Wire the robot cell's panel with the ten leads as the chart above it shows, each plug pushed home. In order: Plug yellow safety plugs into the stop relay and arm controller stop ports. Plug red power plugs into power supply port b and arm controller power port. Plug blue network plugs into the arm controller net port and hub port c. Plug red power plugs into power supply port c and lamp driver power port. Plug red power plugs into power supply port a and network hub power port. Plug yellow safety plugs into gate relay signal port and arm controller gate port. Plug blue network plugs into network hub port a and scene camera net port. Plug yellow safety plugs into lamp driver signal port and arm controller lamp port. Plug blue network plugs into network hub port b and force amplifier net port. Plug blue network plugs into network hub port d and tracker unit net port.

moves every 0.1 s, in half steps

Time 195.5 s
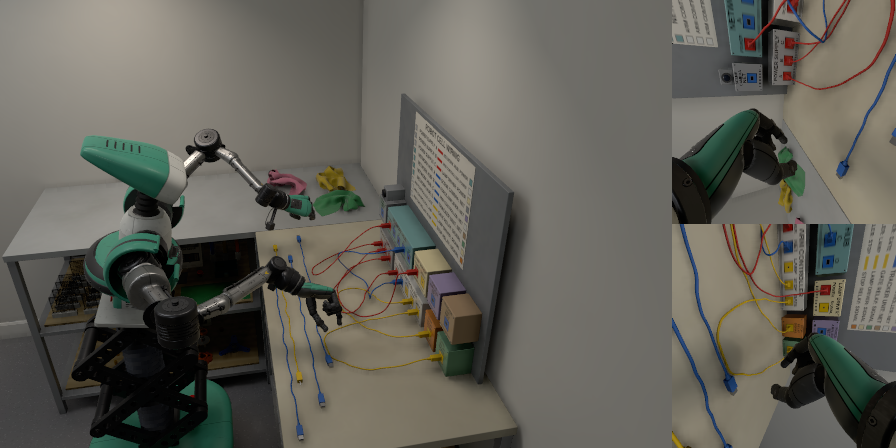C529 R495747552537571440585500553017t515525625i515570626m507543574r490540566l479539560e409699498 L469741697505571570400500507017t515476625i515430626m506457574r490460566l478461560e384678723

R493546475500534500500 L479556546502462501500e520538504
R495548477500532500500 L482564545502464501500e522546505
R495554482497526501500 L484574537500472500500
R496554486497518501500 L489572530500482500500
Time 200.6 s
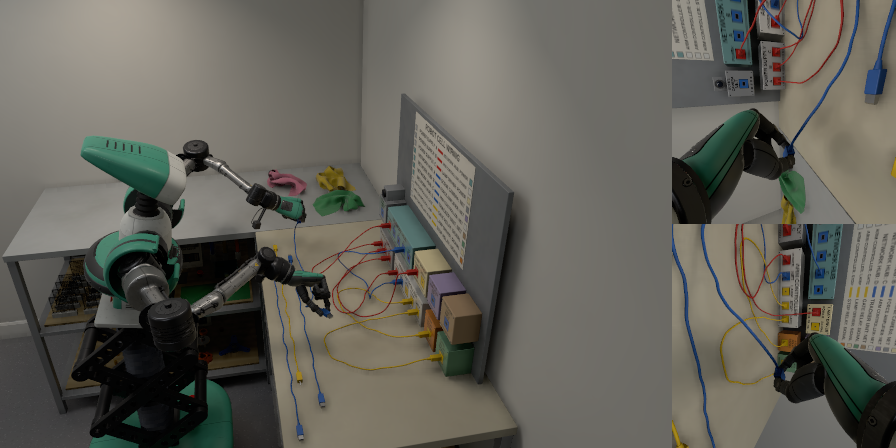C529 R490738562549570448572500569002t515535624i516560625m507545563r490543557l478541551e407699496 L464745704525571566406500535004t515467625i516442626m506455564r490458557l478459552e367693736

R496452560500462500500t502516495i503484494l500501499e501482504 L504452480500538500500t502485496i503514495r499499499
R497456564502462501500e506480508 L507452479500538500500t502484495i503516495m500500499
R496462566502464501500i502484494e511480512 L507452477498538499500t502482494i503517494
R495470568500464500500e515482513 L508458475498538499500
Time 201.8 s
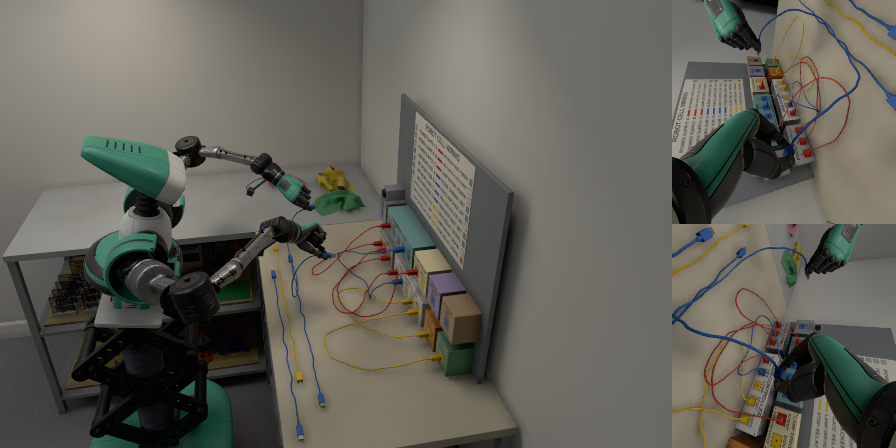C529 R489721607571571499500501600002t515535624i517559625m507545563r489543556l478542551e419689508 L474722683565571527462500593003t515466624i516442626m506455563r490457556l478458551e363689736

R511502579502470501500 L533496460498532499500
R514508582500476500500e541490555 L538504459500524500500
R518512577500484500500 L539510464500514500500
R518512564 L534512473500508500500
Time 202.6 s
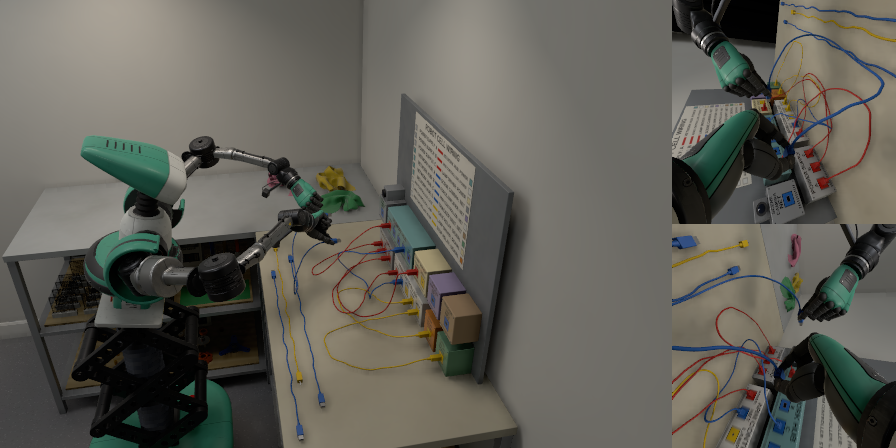C529 R493724630569571513482500598002t515535624i516560626m507545563r489543556l478542551e431687525 L485724672569571514481500598004t515467624i516442626m506455563r490457556l478458551e376688731

Rt502507498i500493498 L500500500t501491498
Rm500500501r500500501l500499501 Lr500500501l501500501
Rr500499501
Rl501499501 B502501500
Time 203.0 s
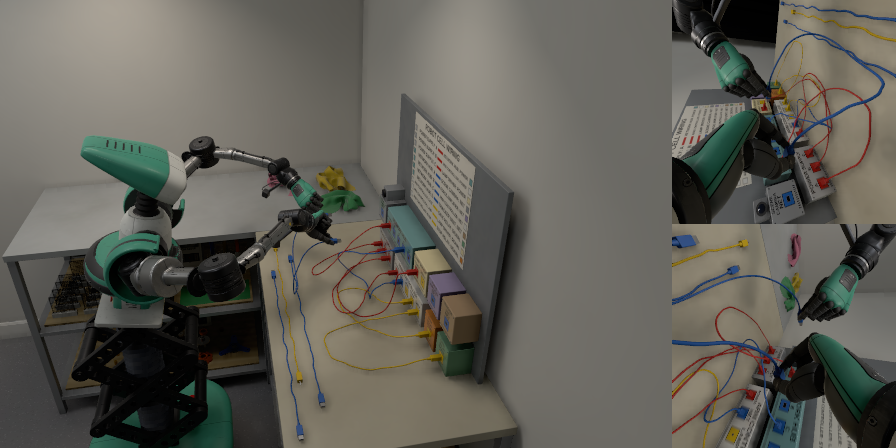C529 R494724630569571513482500598003t516535624i515561626m507545564r490543557l478541551e431687525 L485724672569571514481500598004t515467625i516442626m507455564r490457557l478458552e377688731

B507504500
B515508500
B523511500
B529514500
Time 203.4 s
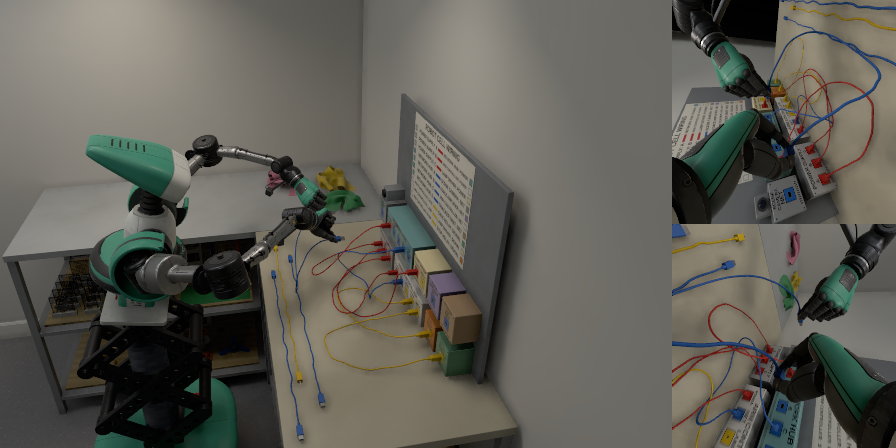C529 R498724634570571513482500598003t516535624i515561626m507545564r490542557l478541552e436687529 L490723676569571514481500598004t515467625i516442626m507455564r490457557l478458552e381688735

B532516500
B533516500
B532515500
B528514500
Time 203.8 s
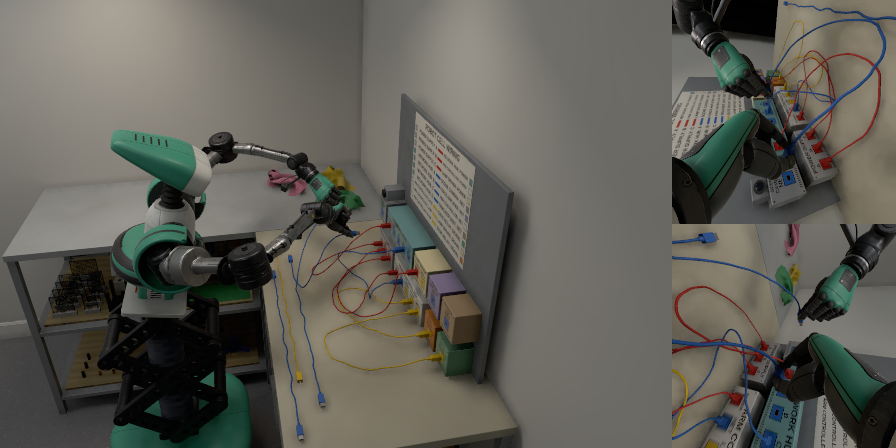C529 R511724643569571513482500598003t516535624i515561626m507545564r490542557l478541552e447687538 L502724686569571514481500598004t515467625i516442626m507455564r490457557l478458552e393688744

B521511500
R496498499 B514507500
L493496496501500498500
hold
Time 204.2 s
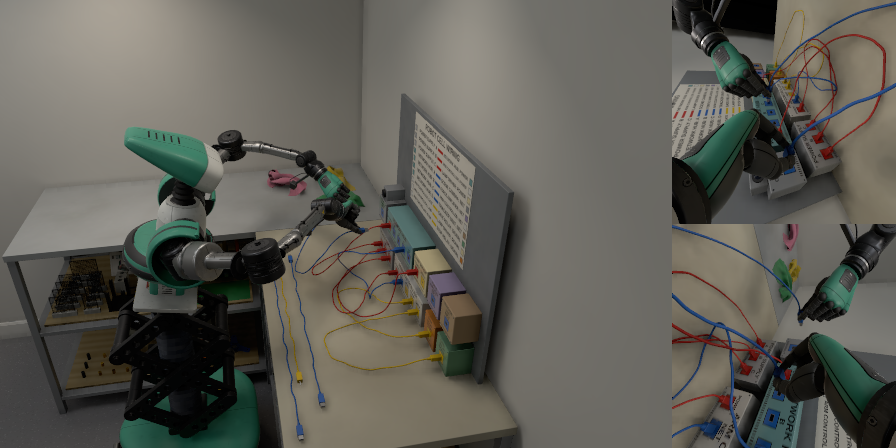C529 R516724648569571513482500598003t516535624i515561626m507545564r490542557l478541552e453687542 L508724690569571513481500598004t515467625i516442626m507455564r490457557l478458552e399688748

hold
Rt500507498 L498496499
hold
hold
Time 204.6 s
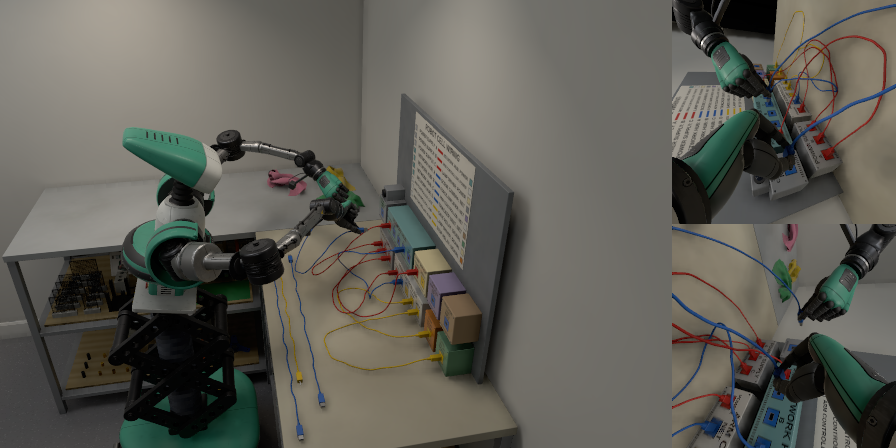C529 R516724648569571513482500598003t515535624i515561626m507545564r490542557l478541552e453687542 L508724690569571514481500598004t515467625i516442626m507455564r490457557l478458552e398688748

hold
hold
hold
R502500501 L502500501
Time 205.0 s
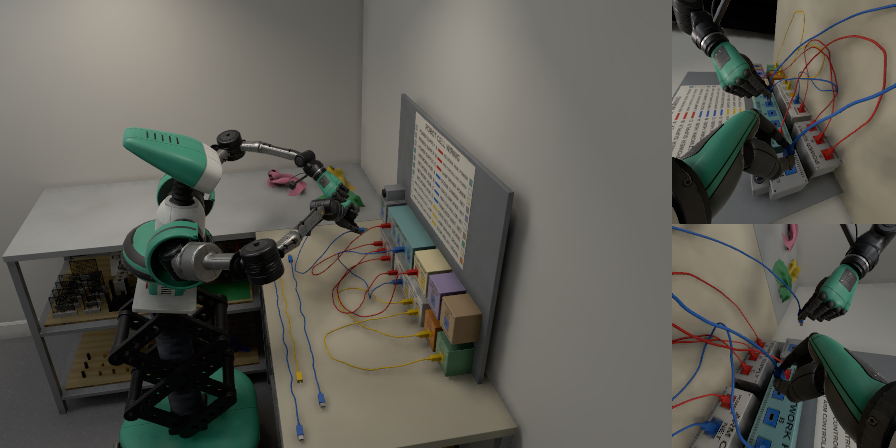C529 R516724648569571513482500598003t515535624i515561626m507545564r490542557l478541552e453687542 L507724690569571514481500598004t515467625i516442626m507455564r490457557l478458552e398688748

R509502505 L509504499
R524508510 L526510498
R539514516 L545514495
R556522522 L564522497
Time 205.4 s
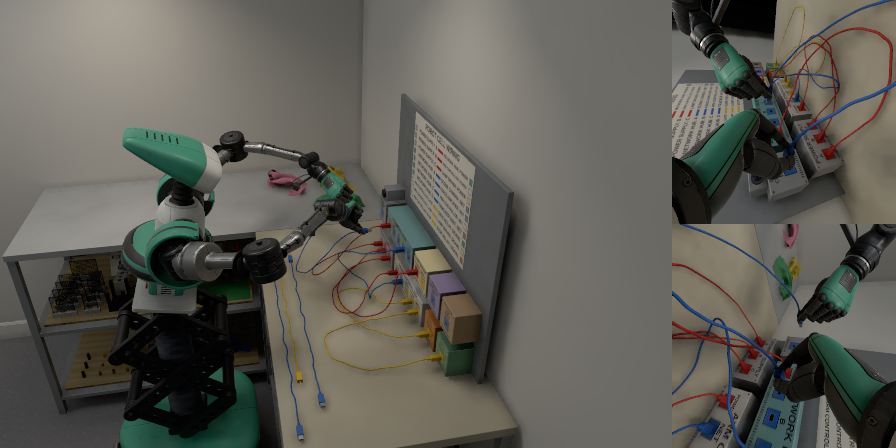C529 R520726650569571513482500598003t515535624i515561626m507545564r490542557l478541552e455688545 L513725689569571514481500598004t515467625i516442626m507455564r490457557l478458552e403689746

R567528525 L572530497
R562524522t500507498i502490497 L565526499t501489497i502510497
R546516514t500509497i502489496e515514534 L550518501t501487496i502512496r500500499e537510474
R525506506t500511497i502487496m500500499r500501499l500501500e507504519 L529506503t501486496i502513496m500500499
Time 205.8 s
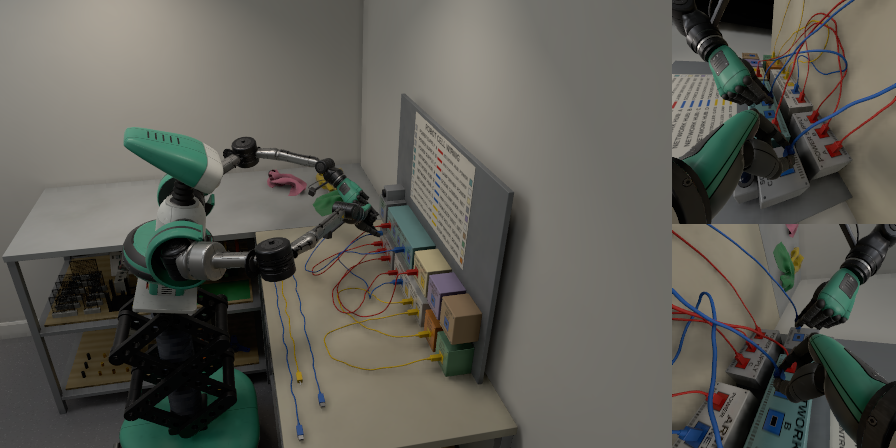C529 R533731654569571513482500598003t515535624i516560626m507545564r490542557l478541552e460693554 L526731689569571513481500598003t515467625i516442626m507455564r490457557l478458552e413692740

R510500501t500510497i501490497l500501499 L510502501t501488496i501512496l500500499
R502500501t501507498i501493498 L502500501t501491498i501509498
Rm500500501 Lm500500501
Rr500500501l501499501 Ll500500501
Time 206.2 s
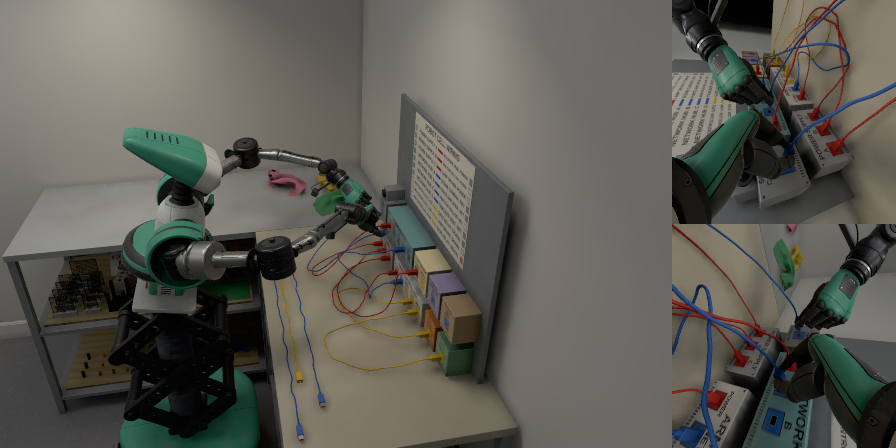C529 R534731654569571513482500598003t514534624i516560626m507545563r490543556l478542551e460693556 L528731689569571514481500598003t515467625i516441627m507455563r490457556l478458551e415692739

R500498500t501508498
hold
R504498499504498501500 L501498503497504501500
R513500498506498506500 L508498509494510506500
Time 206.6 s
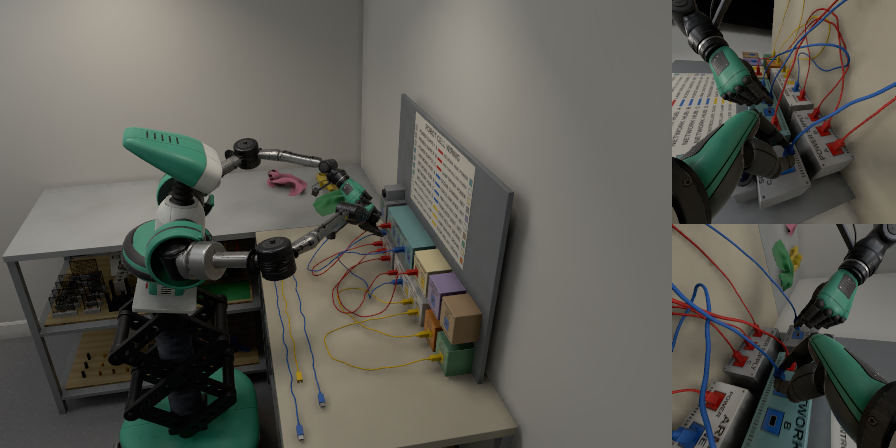C529 R535731654569571515481498598003t515534624i516560626m507545564r490543557l479541552e460693556 L528731690569571512482501598004t515467625i516441627m507455564r490457557l478458552e415693739

R520502498506500508500 L513500511492510506500
R518500502 L517500507
R514500502 L513500504
R511496504 L510498501
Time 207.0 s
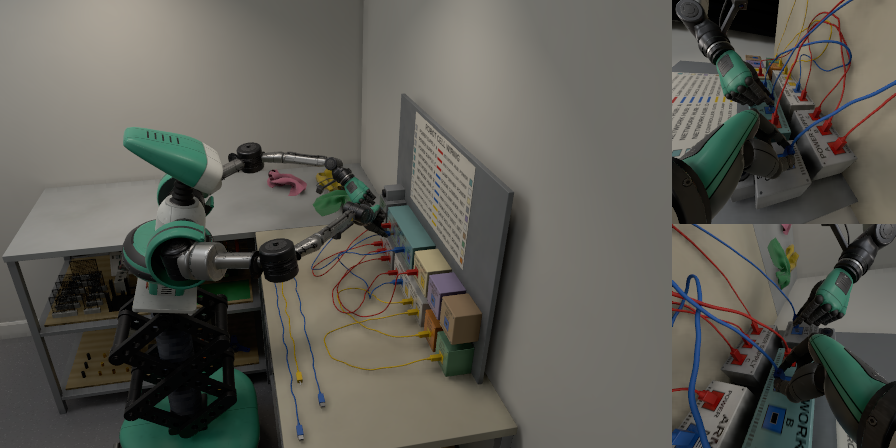C529 R539731655567573516481496598003t515534624i516560626m507545564r490543557l479541552e461696558 L531731691568573507486504599004t515467625i516441627m507455564r490457557l478458552e418696737

R508498500 L508498502500500500500
hold
R502500501
Lt501490497i502511496
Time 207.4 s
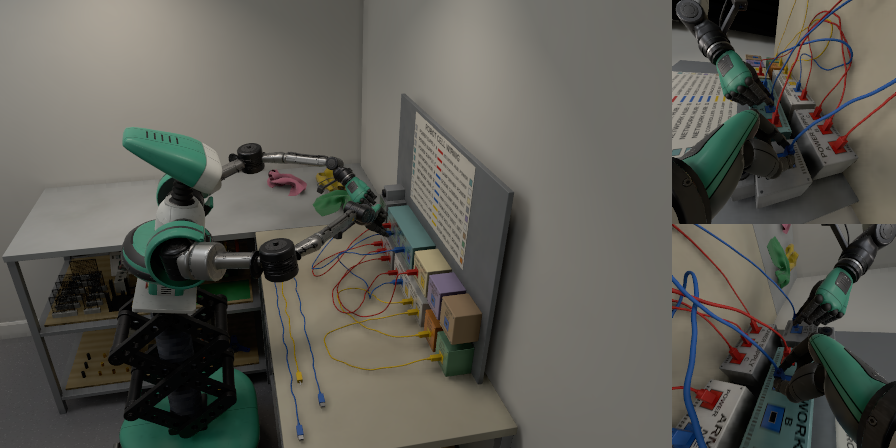C529 R539731655567573516481496598003t515534624i516560626m507545564r490543557l479541552e461697559 L532731691568573507486504599003t515467625i516441627m507455564r490457557l478458552e418697737

Lt501491497i502509497
Rt501509497i501491497r500499500 Lt501488496i502512496
R503500499t501514495i502486495 L504500501t502483494i503517494
R505502497t502517494i503483494r500500499 L506502502500498500500t502482494i503518493m500500499l501500500
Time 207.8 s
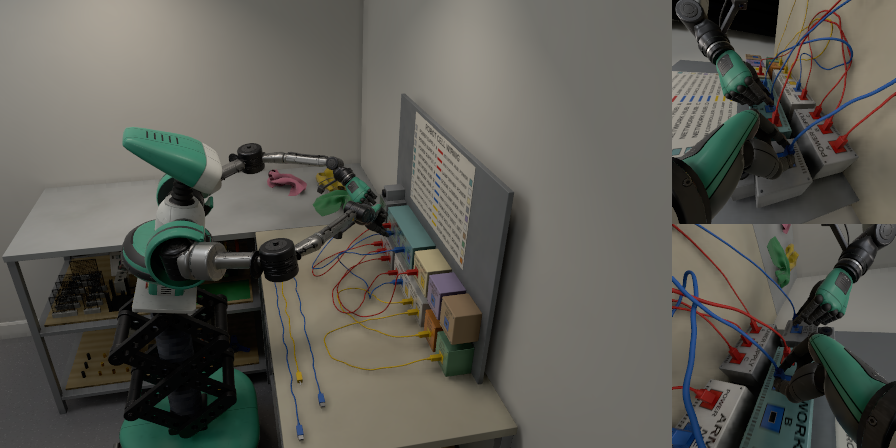C529 R539731655567573516481496598002t515535624i516560625m507545564r490542557l479541552e461697559 L532731691568573507486504599003t515466624i517442626m507455564r490457557l478458552e418697737

R509502499m499500499l500501499 L508502502500496500500t502480493i503520492l501500499
R508502500t502520493i503480492 L508502502500494500500t502477491i503524489
R508502500t503524491i503477490 Lt503474489i504527487
Rt503527489i504474488 Lt503470487i505530485
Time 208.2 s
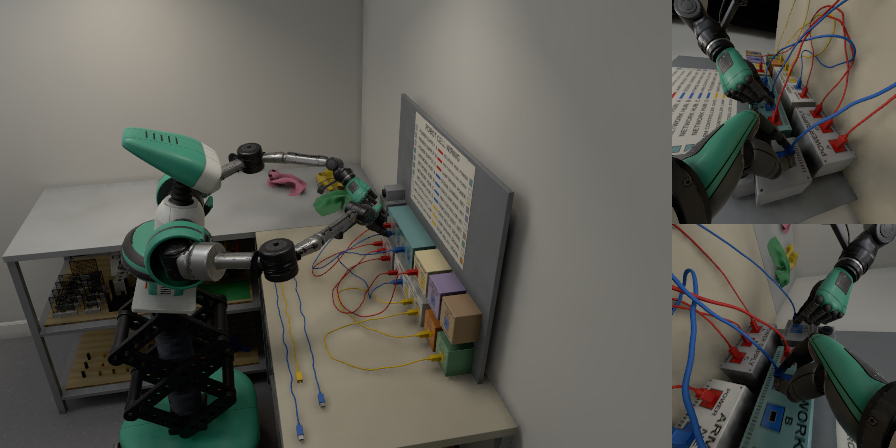C529 R540731655567573516481496598001t515536624i517559625m506545563r490543557l478542551e462697559 L532731691568573509483504599002t515466624i516443626m507455563r490457556l478458551e419696736

Rt504530486i506471485 L506502502t504467485i506532483
Rt504533484i505467483r500500499 Lt505464482i507535480
Rt505534483i506466482
hold
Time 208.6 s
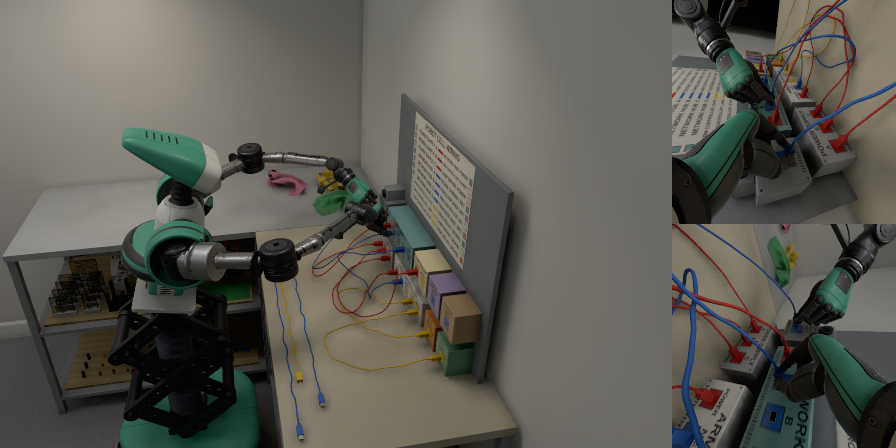C529 R540731655567573516481496598001t515536624i516559625m506545563r490543556l478542551e462697560 L532731691568573509483504599002t515465624i516443626m507455563r490457556l478458551e419696736

R511502499 L511504506500498500500r500499499
R517504499500498500500 L517506507500496500500
R523506501 L520508508
R525506500 L524506512
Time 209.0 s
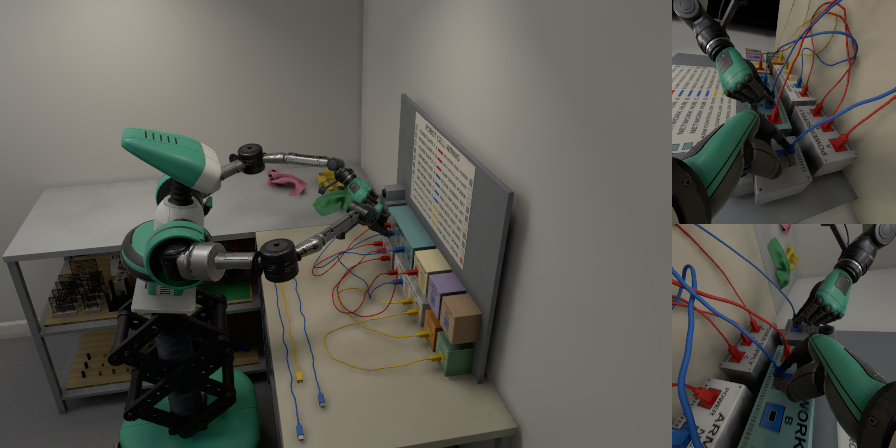C529 R541731655566573517479496598001t516536624i516559625m506545563r490543556l478542551e462698561 L533731691567573509482504598002t516465624i516442626m507455563r490457556l478458551e420697735

R528506498 L525506514
R530508497 L527508515
R528506498t502533483i507466481 L525508514
R523506501 L520506510
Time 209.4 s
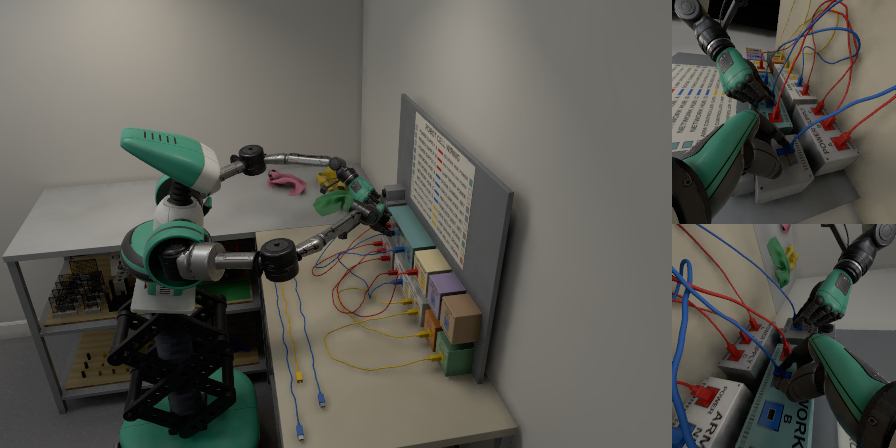C529 R542731655566573517479496598001t516537624i516560625m506545563r490543556l478542551e462699563 L535731692567573509483504598001t517464624i516441626m507455563r490457556l478458551e421697734

R521506500 Lt503466483i507537479
R520508502 L518508508
L518510508
R521510498 L520512510
L519512512
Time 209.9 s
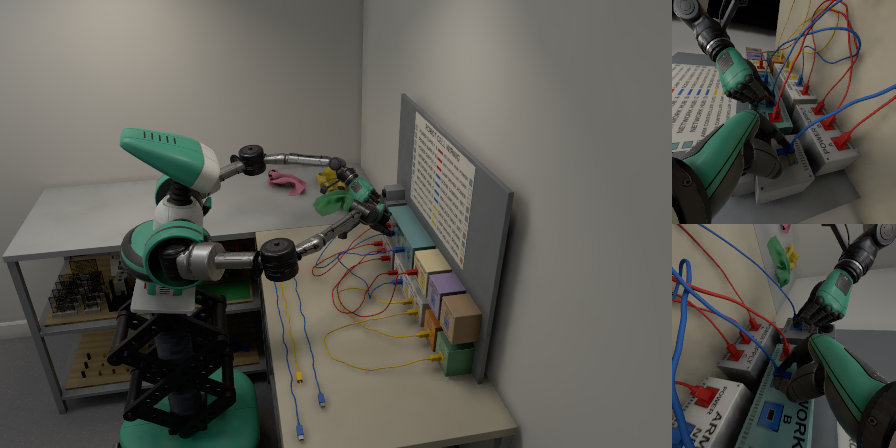C529 R542731655566573517479496598001t516536624i516559625m506545563r490543556l478542551e463699563 L535731692567573509482504598001t517465624i516442626m507455563r490457556l478458551e422697734

R521508498 L519510512
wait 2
R511504499 L510506507e497490501
R500500500 L499502502
R494498500t504534483i507466482 L494500500500500500500
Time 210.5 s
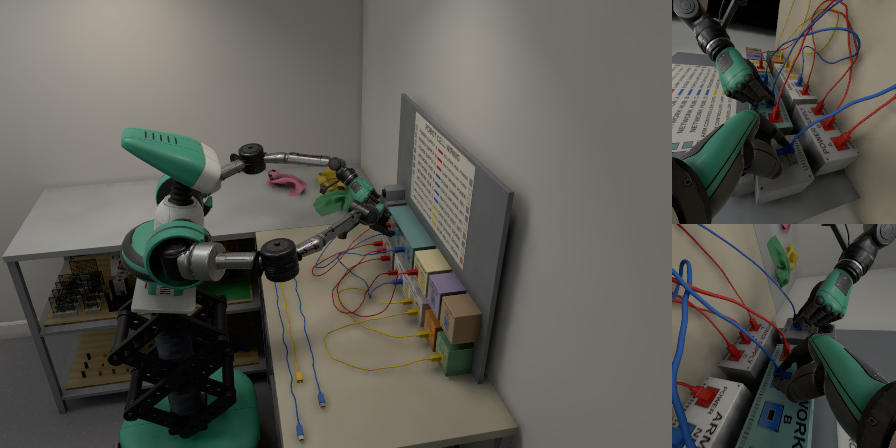C529 R542731655566573517480496598001t516536624i516559625m506545563r490543556l478542551e462699562 L535731692567573509482504598001t516465624i516442626m507455563r490457556l478458551e420696735

R490498499e494486486 L490498499500502500500
hold
Rt504528488i505472487m500500499r500501499 L492498498t505469485i507534482m500500499
Lt505466483i507537479
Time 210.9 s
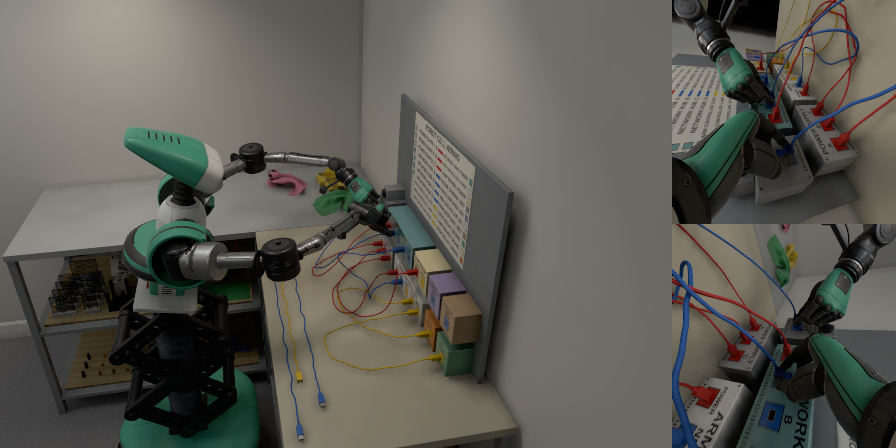C529 R542731655567573516480496598001t515536624i516560625m506545563r490543556l478542551e462697560 L534731691568573509483504598001t515465624i516442626m507455563r490457556l478458551e420696736

Rt505531485i506469484
Rt506534482i506466481 L494498500t506466483
R503500499 L503502503500498500500
R513504498m500500501 L510506507
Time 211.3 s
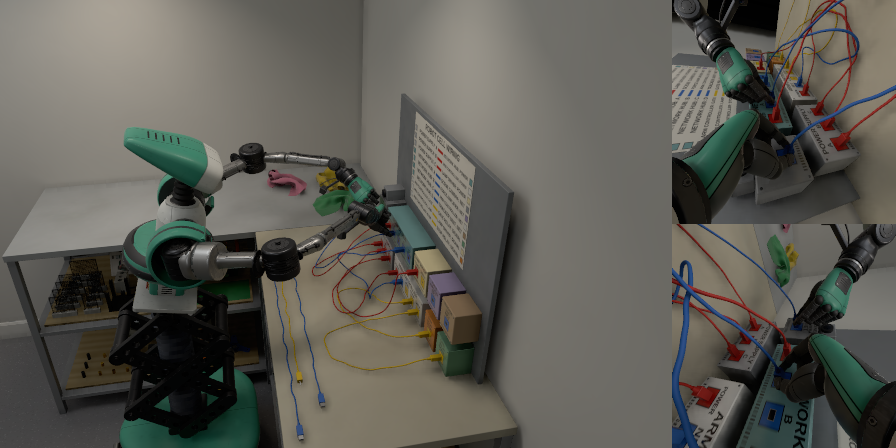C529 R542731655566573516480496598001t515537624i516560625m506545562r490544555l478542551e462697561 L534731692568573509482504598001t515465624i516442626m507455562r490457556l478458551e420696735

R517504499t505531485i506468484 L513508511
R519506500t504525489i505473488 L518508510
R519506500t504529486i505470485 L518508510
Rt504532484i506467483 L516508509
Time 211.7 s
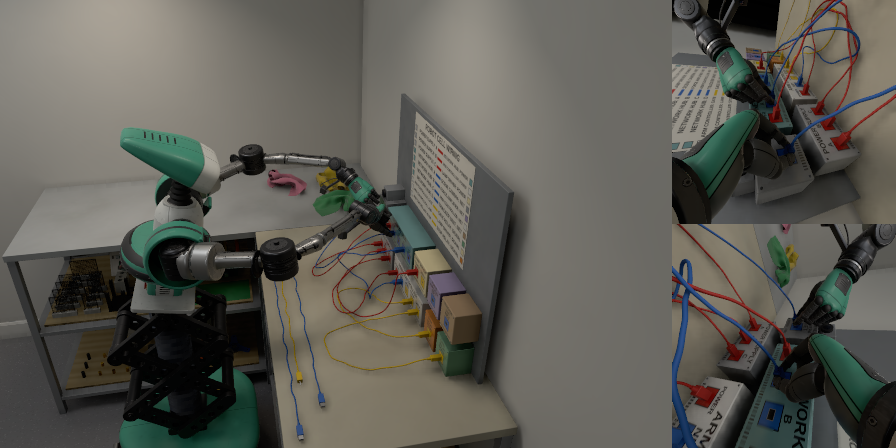C529 R542731655566573517479496598001t517537624i516560625m506545563r490544555l478542551e462699563 L535731692568573509483504598001t516465624i517442626m507455562r490457556l478458551e421697734

R508502500t504534483i507466482 L507504504
R499500502 L500500500
R497500501 L500500500
L500500500500498500500
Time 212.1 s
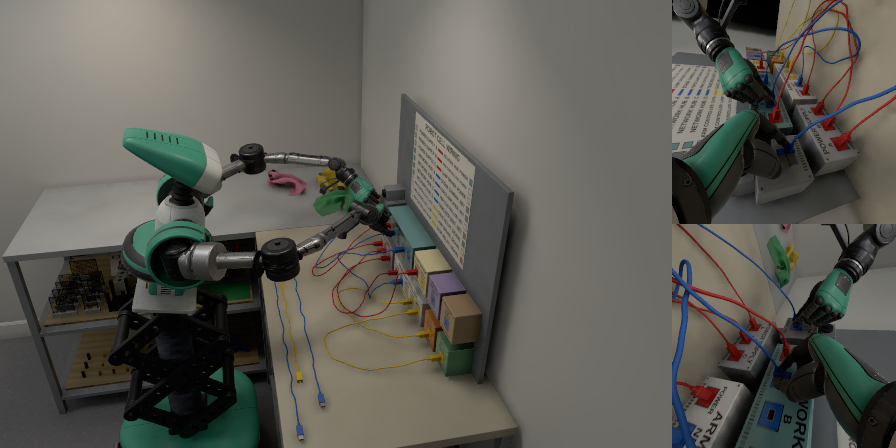C529 R542731655566573516480496598001t516536624i516560625m506545563r490544555l478542551e462698561 L535731691568573509482504598001t516465624i517442626m507455562r490457556l478458551e420696735

hold
hold
Rt504526488i505473488 Lt504473488i505529486
Rt501509497i501490497 Lt501491497i501510497
Rt500499500i500501500 Lt500501500i500499500
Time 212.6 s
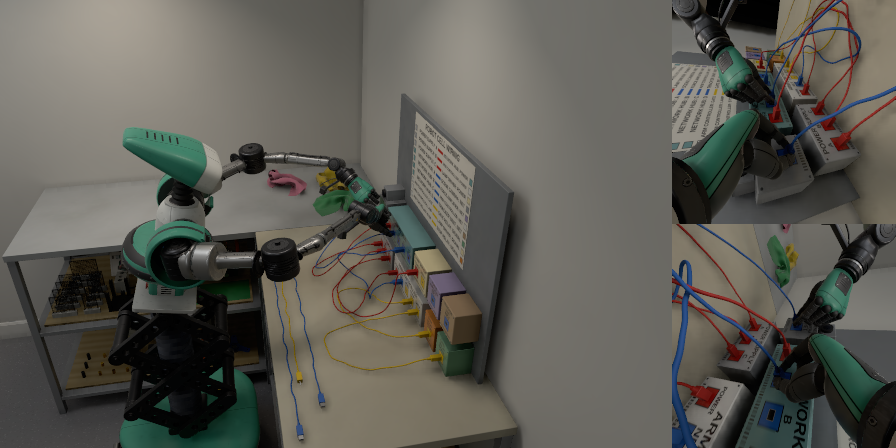C529 R542731655566573516480496598002t516535624i516560626m506545563r490544555l478542551e462698561 L535731691568573510482504598003t516466624i516441626m507455562r490457556l478458551e420696735

R502498501t500499500i500501500 Lt500501500
Rt500499500i500502500 Lt500501500i500498500
Rt500499500i500502500 Lt500502500i500499500
Rt500494500i500505500m500500502r500499501l500499501 Lt500505500i500495499m500500502r500501501l500501501
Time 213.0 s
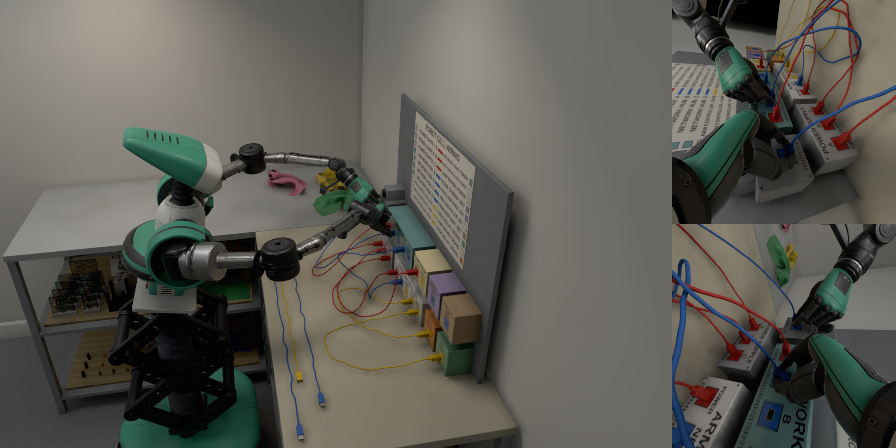C529 R542731655566573516480496598005t516533624i516562626m506545563r490544555l478542551e462698561 L535731692568573510481504598006t516467624i516438627m507455562r490457556l478458551e420696735

Rt499489500i499509500m500501504r500497503 Lt500510500i499489498r500500503
Rt499491500i499506500m500499504r500499505l501498505 Lt500507500i499491499m500501507r500501504l501502505
Rt499495500m500499507r500497505l501499504 Lt499504500i499495500m500500506r500502507l500501504
Rr500499506l501499506 Li499500500m500500506l500501503
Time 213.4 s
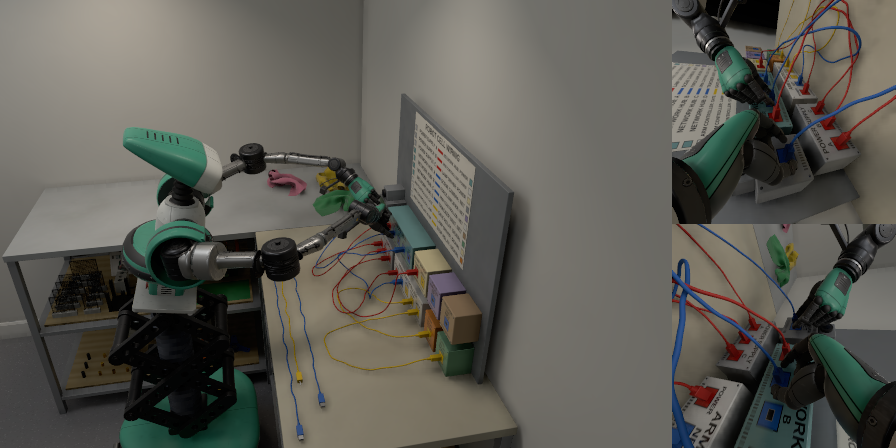C529 R542731655566573516480496598018t515524624i515570626m506544568r490541560l479540555e462698561 L535731692567573510481504598018t516475624i515429625m507456568r490458560l479460555e420696735

Rm500501504r500499505 Lm500501505r500500503l501502503
Rm500500502l500499504 Lm500500502r500500502l501501503
Rm500500502r500500502l500500502 Li500501500m499500502r500500502
Rl500500501 Lm499500502
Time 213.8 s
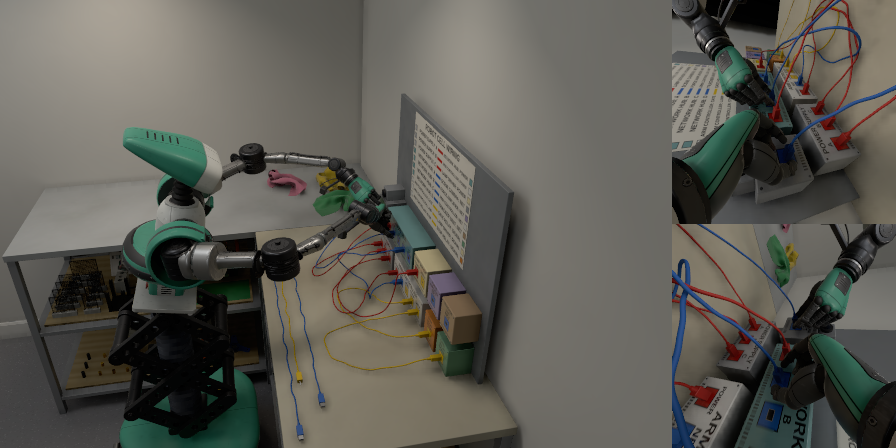C529 R542731655566573516480496598018t515524624i515570626m506544573r490540565l479539560e462698561 L535731692567573510481504598018t515476624i515430625m506456573r490459565l479461558e420696735

R496496499m500500502r500500501 L496496501r500501501l500500501
R488494498 L488492498r500501501l500500501
R464484493 L466484494m500500501
R441476488 L442476490e459470531
